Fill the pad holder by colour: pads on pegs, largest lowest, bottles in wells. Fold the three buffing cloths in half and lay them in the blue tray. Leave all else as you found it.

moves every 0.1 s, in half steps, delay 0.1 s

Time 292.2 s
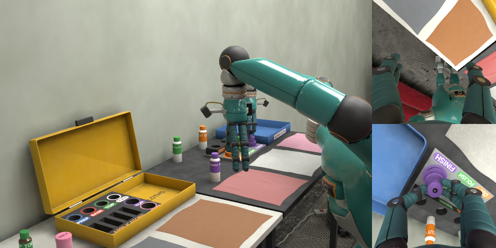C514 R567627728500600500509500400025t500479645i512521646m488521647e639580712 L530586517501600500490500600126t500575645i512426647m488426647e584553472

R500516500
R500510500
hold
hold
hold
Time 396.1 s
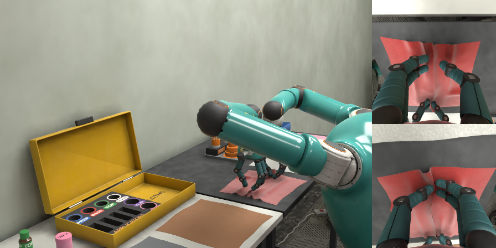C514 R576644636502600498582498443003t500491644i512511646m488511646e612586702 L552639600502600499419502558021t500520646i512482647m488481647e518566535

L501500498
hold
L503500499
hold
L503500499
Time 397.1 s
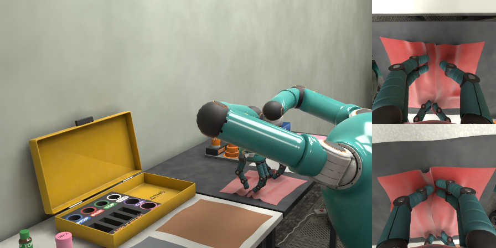C514 R576644636502600498582498443003t500491644i512511646m488511646e612586702 L553641600502600499419502558021t500520646i512482647m488481647e518567536

L499510502
L500508500
L500506500
hold
hold
Lt500499500i500501500m500502500
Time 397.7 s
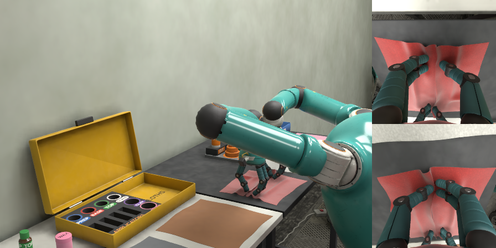C514 R576644636502600499582498443003t500491644i512511646m488511646e612586702 L553644600501600499419502558020t500519645i512482647m488481647e518568536

Lt500494498i500505498m500506498
Lt500489496i500509497m500509497
Lt500488496i500510497m500509497
Li500506498
Lt500495498i500505499m500505499
Lt500498500
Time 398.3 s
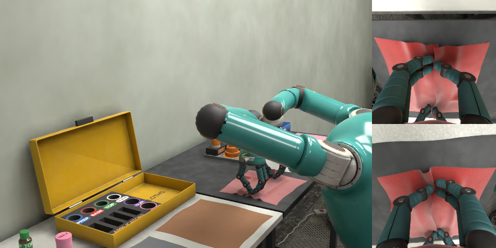C514 R576644636502600498582498443003t500491644i512511646m488511646e612586702 L553644600502600499419502558000t500507641i512492644m488491644e518568536

Lt500496499i500504499m500504499
hold
Rt500499500i500500501m500499500 Lt500492497i500506498m500506498
Rt500503499i500496499m500496499 Lt500491496i500508497m500507497
Rt500508496i500492497m500492497 Li500507498m500506498
R499504502t500510495i500491496m500490496 Lt500495498i500505499m500504499
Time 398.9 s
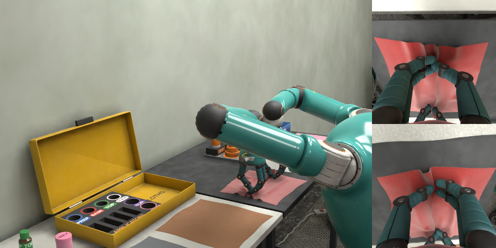C514 R576644636502600498582498443003t500491644i512511646m488511646e612586702 L553644600502600499419502558000t500503641i512496643m488496643e518568536

Rt500512493i500488495m500489495 Lt500492496i500508497m500507498
Rt500517490i500485493m500485493 Lt500485492i500513494m500512495
Rt500517490 Lt500484491m500513494
R500500500 Li500513494m500512494
Ri500487493m500486493 Lt500485491i500513493m500512494
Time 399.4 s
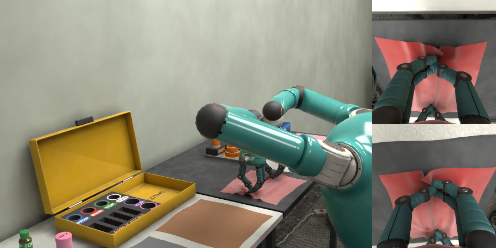C514 R576644636502600498582498442000t500497641i512505643m488505644e612586702 L553644600502600499419502558000t500500640i512498643m488498643e518568536

Rt500516490 Li500514493m500513494
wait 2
R500492500 L498492499t500484490m500513493
R500480500 L498482499
R500472500t500513493i500489495m500488495 L500474500i500513493m500514493
R500468500 L500468500
R499468502i500490496 L500466500e509480491
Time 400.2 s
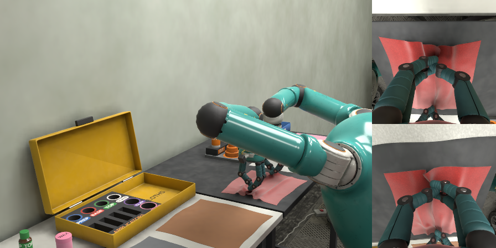C514 R576640636502600498582498443000t500503638i512500642m488500641e612584701 L553640600502600499419502558000t500498640i512500643m488500643e518567535

R500468500t500492507i500504505m500503505 L500468500
R500468500i500503504m500503504 L500468500t500485491
R500474500t500495505i500501503m500501503 L500474500
R500488500t500498501i500498499m500499499 L500488500i500513493
R500496500t500495502i500501500m500501500 Lt500487492i500511494m500511494
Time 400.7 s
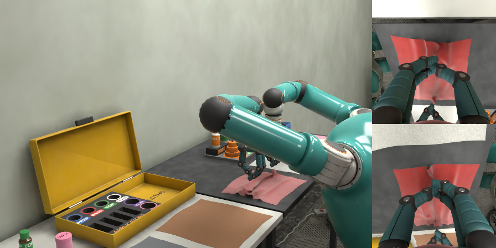C514 R576632636502600499582498442000t500502642i512502646m488501646e613580701 L552632600502600499419502558000t500498641i512500643m488500643e520563534

Rt500493503i500503501m500504501 Lt500493496i500506497m500506497
Rt500494503i500502501m500503501 L500500500t500499499i500501500m500501500
Lt500505502i500497502m500496502
Rt500493502m500503501 Lt500507502i500495502m500495502
Ri500502501 Lt500507502
Li500496502
Rt500494502 Li500496502m500496502
Lt500506502
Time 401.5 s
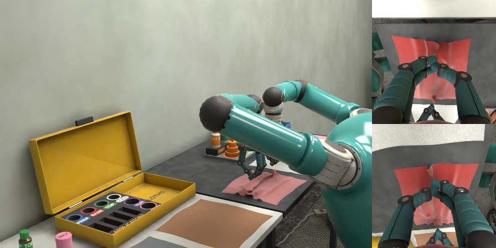C514 R576631636502600498582498442000t500500641i512502646m488501645e613580701 L553631600502600499419502558000t500502641i512498645m488498645e520563533

R500502500t500491502i500506501m500507502 L500502500t500509503i500492502m500492502
R501502498499500497500t500479504i500518503m500519503 L502504501499500497500t500520504i500482503m500482503
R504504497t500470504i500529503m500530503 L503506499t500527503i500474502m500473502
R503508499t500471503i500524501m500524501 L501508498t500524501i500476501m500477501
R503510499i500517499m500517499 L501510498i500485500
R503512499t500493500i500508499 L503512499t500506500m500494499
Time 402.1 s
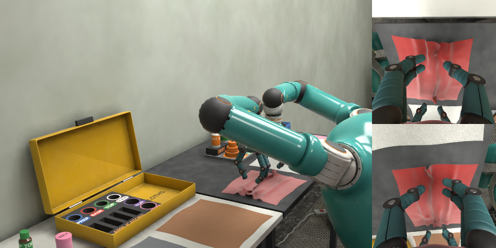C514 R577633636503600498582497443039t500470645i512527648m488526648e613580701 L553633600503600498419503558041t500530645i512472648m488471648e520564534

R504514497m500504499 L503514499
R502516496i500501499m500501500 L500516500i500500499
R501516498t500501500i500499499 L500516500t500499501
R503516499 L501516498m500501500
R503516499m500499500 L503516499
